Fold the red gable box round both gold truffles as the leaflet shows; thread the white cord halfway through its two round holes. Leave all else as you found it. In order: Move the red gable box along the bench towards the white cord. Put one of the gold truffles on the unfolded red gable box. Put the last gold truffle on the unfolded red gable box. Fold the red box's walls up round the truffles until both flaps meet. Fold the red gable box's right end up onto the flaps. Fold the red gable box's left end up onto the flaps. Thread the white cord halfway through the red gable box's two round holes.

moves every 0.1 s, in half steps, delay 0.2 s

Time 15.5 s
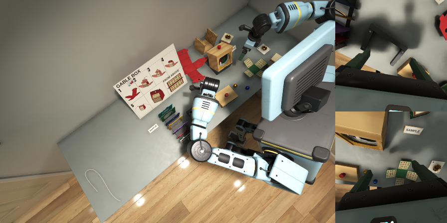C574 R608718410500600500552500585110e684653414 L541728332500600500552499586110e524683257

hold
Le501486497
Re500500500 Le504462495
Le509450495
Le512446496
Le514446497
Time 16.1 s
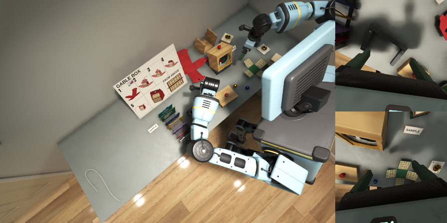C574 R607718410500600500552500585110e684653414 L541728332500600500552500585110e524679257

Le517446498
Le519448501
Le516458501
hold
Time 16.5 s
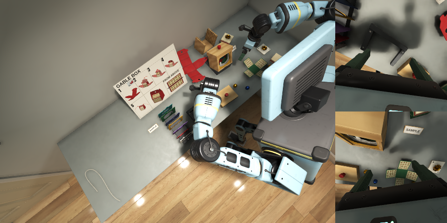C574 R608718410500600500552500585110e684653414 L541728332500600500552500586110e527667256

L500500500
hold
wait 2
R501492497501506502500 L497502515504504503494
R502486495504514503500 L495504537506510508487
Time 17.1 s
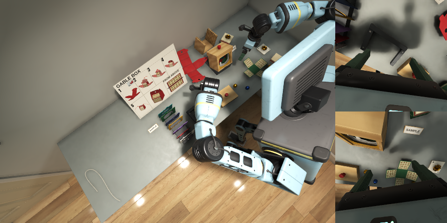C574 R608718410500600500552500585110e684653414 L541728332500600500552500586110e529662256

R501478493505522504500 L493506567512520514500
R502472492506528506500 L489508594517528518500e520506564
R503470489507532505500 L486506611518530522500
R503468489507532505500 L485504617521532523500
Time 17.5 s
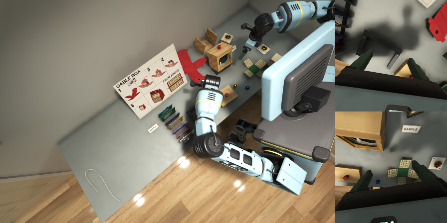C574 R608716410499600502558499581110e685651413 L540728338496600504556499583097e530663261

R502468490506530506500 L486508614523532522500
R502470490506530506500 L486514611525532521500e523526556
R502470490506530506500 L490524605525532521500e520530546
R502468490507530505500 L491532591524530519500e514536540
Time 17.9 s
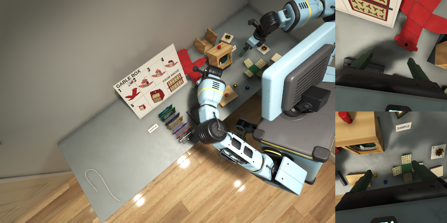C574 R608708407495600509578499563110e688647409 L537730365483596523576498565097e536667276

R502474492507524505500 L492530563518522513500
R502482492505518504500 L496522539511516508500
R503492496501510502500 L499510519506508503500
R500498500
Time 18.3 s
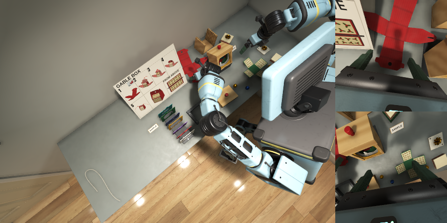C574 R608702405493599514589499546110e689642405 L536735383478589540588499548097e539674285

L498500501
hold
R503498501500500500475 L498504501
R514492501497500499500 L495516507
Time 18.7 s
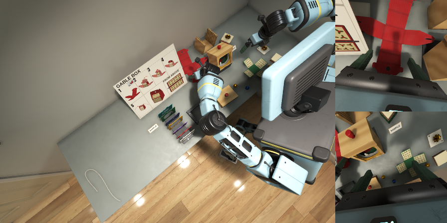C574 R609701405493598516591500540110e689641404 L536737387478587545590500544097e540676286

R531486499495502498460 L491532516501500502496
R557476501492506498460 L489544522
R583470503491510496461 L489548522500500500497
R604476504488512495500 L490542519
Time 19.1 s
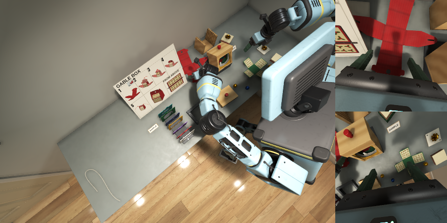C574 R612699405494599514592500540078e693643405 L534741388478586545590500544093e540679288

R607488505488510495500 L494530514
R583498503491506496500 L498516508
R556502502494506497500e523570517 L499506503
R543502500495506496500e509568522
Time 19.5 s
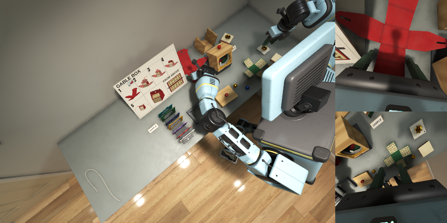C574 R633694405497600506594501533039e709658407 L532750392478587545590500544090e542686292

R541502501495504496500e502566521
R540502504495504496500e512542505
R539504502495504496500e530514484 L500500500
R541510501495504498500e546500467
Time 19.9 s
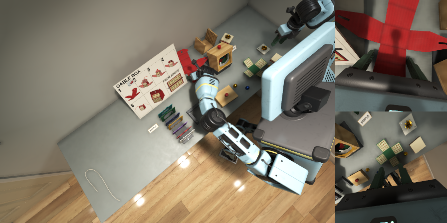C574 R642694405498600502595501530039e713674411 L532750393478586545590500544090e543687292

R541518501495504498500e557482449
R543522500494506497500e559470440
R542534498491506496500e556462430
R540558499489508497500e554458422
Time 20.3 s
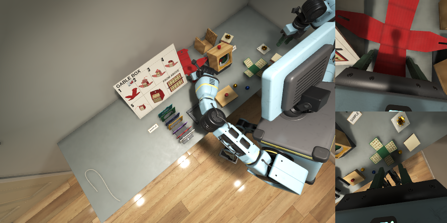C574 R652696406500600498596501526039e722675404 L532750393478586545590500544090e543687292

R538584500487510498500e542476435
R529600498486512499500
R520608499486510499500
R517608498487510498500
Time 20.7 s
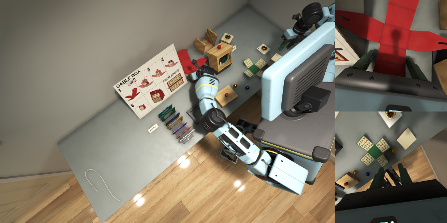C574 R661709405502599489598500520039e733668389 L532750393478586545590500544090e543687292

R514592497489510497500
R510564497494506497500
R504536500497504499500
R503514501
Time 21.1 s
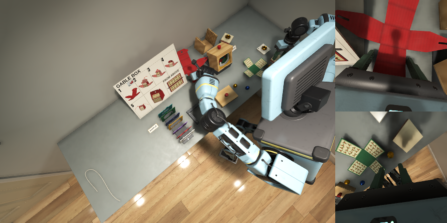C574 R666732405502598479599500512039e735668387 L532750393478586545590500544090e543687292

R501502502500500500500e501508502
R500500500
hold
hold
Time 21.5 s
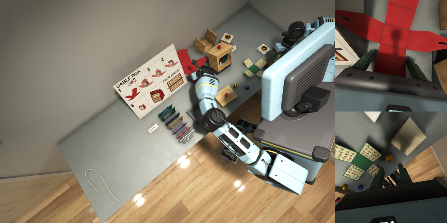C574 R666737405502597478599500511039e735669387 L532750393478586545590500544090e543687292

R499518498500496500500 L500500500500500500497
R497538499500492500500 L500500500500500500496
R497554499500488500500
R497560499500488500497 L500500500500500500497
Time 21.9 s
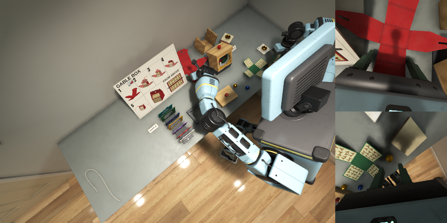C574 R666738405503597478599500512039e734669388 L532750393478586545590500544087e543687292

R499552498
R499538498 L500500500500500500497
R499520498500500500497
L500500500500500500497
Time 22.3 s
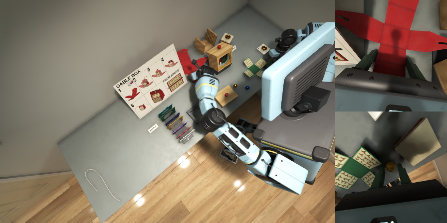C574 R666750404504597478598500519036e732671392 L532750393478586545590500544083e543687292

R500500500501500502497
L500500500500500500497
R500498500500500500497
hold
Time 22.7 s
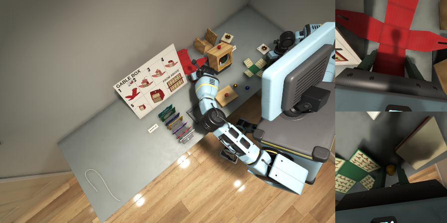C574 R666753404504597478598500519030e731671393 L532750393478586545590500544077e543687292

R500500500500500500497 L500500500500500500496
Re502506499 L500500500500500500508
Le503492501
hold
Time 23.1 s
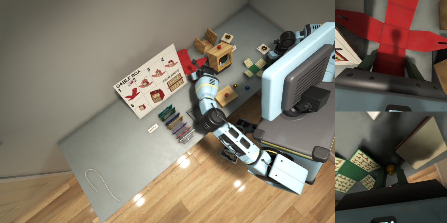C574 R666753404504597478598500519026e731671393 L532750393478586545590500544077e543687292

L503498501504494495500
L505496497510488488500
L507492496516480483500
L510488497519472476500
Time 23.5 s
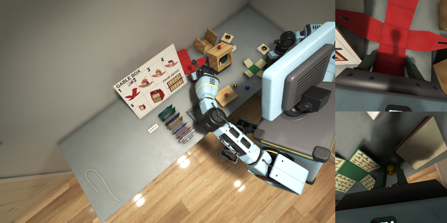C574 R666753404504597478598500519025e732671393 L532750393478586546589498545077e543686292

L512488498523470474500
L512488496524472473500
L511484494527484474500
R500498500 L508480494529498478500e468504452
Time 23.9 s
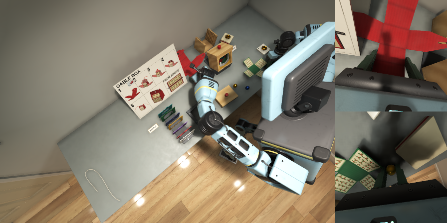C574 R666753404504597478598500519025e732671393 L534748392483582554577477560077e538685287

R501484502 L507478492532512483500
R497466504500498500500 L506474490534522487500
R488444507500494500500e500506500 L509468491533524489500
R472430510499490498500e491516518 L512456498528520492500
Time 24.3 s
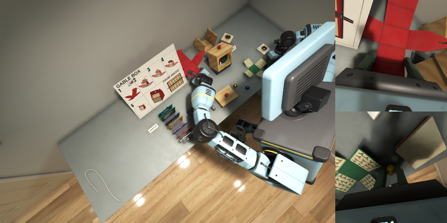C574 R666751404504597478598500519025e732671393 L536744391494571570569452554077e531687277

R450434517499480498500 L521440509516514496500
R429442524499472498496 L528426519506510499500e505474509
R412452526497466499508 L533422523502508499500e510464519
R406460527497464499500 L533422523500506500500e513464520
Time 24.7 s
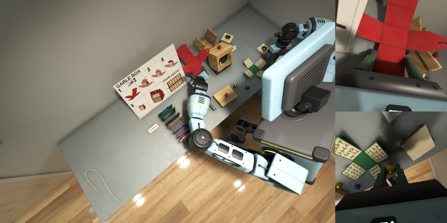C574 R660738407506597478596500528026e729674397 L539734390509556582572439533077e527691269

R416466524499468498500 L529430521500506500500e514466522
R431472519499476498500 L525440516500506500500
R442478515498478501500e418548541 L522448511500504500500
R456482512500482500500 L518452500497504504500
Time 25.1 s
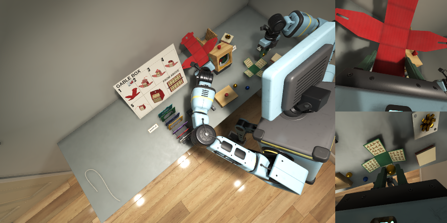C574 R643729412512597478587500548025e709689416 L546718395513555582573439529077e530683273

R469488510500488500500e461496516 L513460486495506507500
R479492507500492500500e478484509 L510466472490508512500
R488494504e491488505 L505472445485508519500
L500478419479510525500
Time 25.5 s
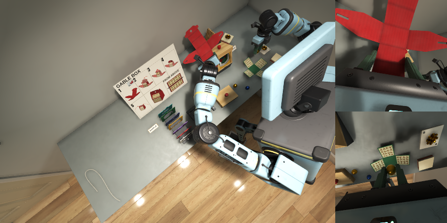C574 R631724415516597480579500562025e695695422 L550707395515558580576441527077e531677274

L499480408476512528500
L499480408475512529500
L499480408476512531500e504446448
L499480408477512530500e509446448
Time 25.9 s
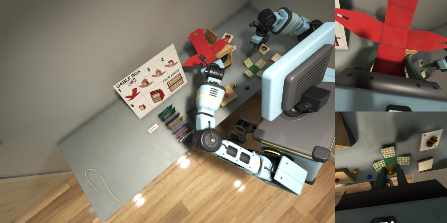C574 R629724416516597480578500563025e694694423 L550701379510570571587460528077e530667265

L498480406475510529500
L496480412476510527500e504472457
L498484431482508521500e497494472
L496490454488506515500e493506483
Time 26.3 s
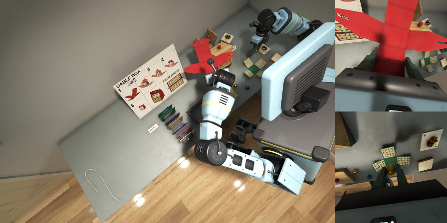C574 R629724416516597480578500563025e694694423 L550697359497582557596486525077e531656253

L498496479e495506491
Le498504501
L500500500498500501500
hold
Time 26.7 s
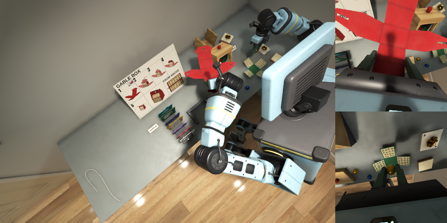C574 R629724416516597480578500563025e694694423 L549694348490586550598499521077e530656248

hold
hold
B500502500
B501504499
B502507499
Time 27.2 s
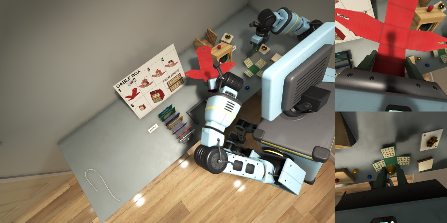C574 R629724416516597480578500563025e694694423 L549694348489586549598500521077e530656248

B503509498
B503512498
B504515497
B505517497
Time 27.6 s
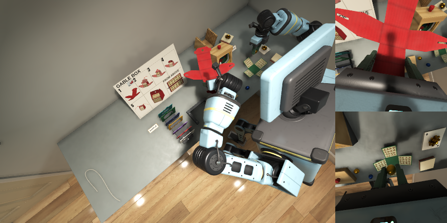C574 R628724414516597480578500563025e692694421 L547694347489586549598500521077e528656247

B505519496
B506522496
B507524495
B507526495
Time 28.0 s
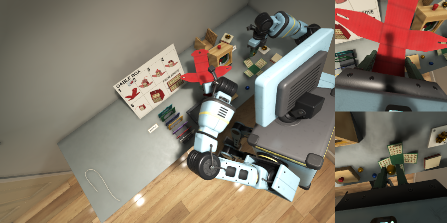C574 R624724409516597480579500562025e688694415 L543694342490586549598500520077e522656243

B508528495
B508530495
B509531494
B509533494
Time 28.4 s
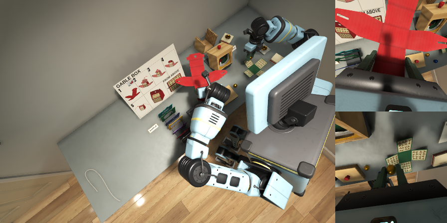C574 R617724401515597480580500561025e682694407 L535694336491586549598500518077e513656237

B509534493
B510535493
B511537493
B511538493
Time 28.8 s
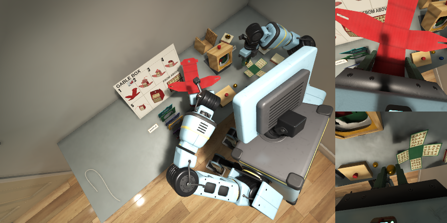C574 R609724392515597479581500559025e673694396 L525694328492586550599500517077e502656229

B510538493
B510539493
B511539493
B511539492
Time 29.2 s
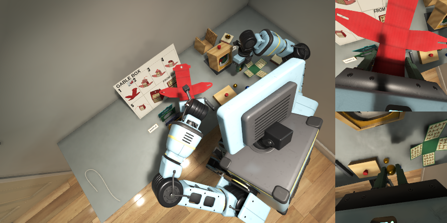C574 R598724381515597479582500557025e663694384 L514694319493586550599500514077e488656221

B511539492
B511540493
B511539493
B511539493
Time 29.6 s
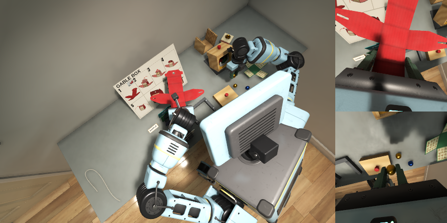C574 R588724370514597479583500555025e653694371 L502694310494586550599500512077e474656212

R500500500 B510537493
B510537493
B510536493
B510534493
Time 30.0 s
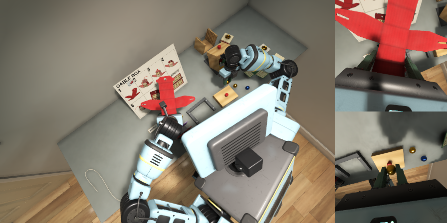C574 R577724359514597478584500554025e642694359 L489694301495586550600500510077e459656204

B509533494
B509532494
B508530494
B508528495
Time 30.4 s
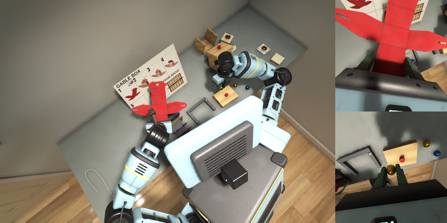C574 R567724350513597478586500552025e632694348 L478694294496586550600500508077e446656197

B507526495
B507524495
B506522496
B505519497
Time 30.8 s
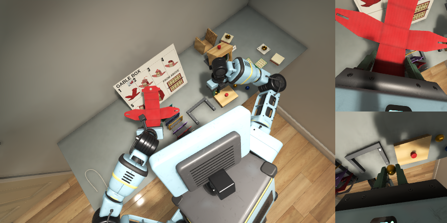C574 R559724342513597478586500550025e623694340 L469694287497586550600500506077e435656192

B504517497
B504515497
B504512498
B503509498
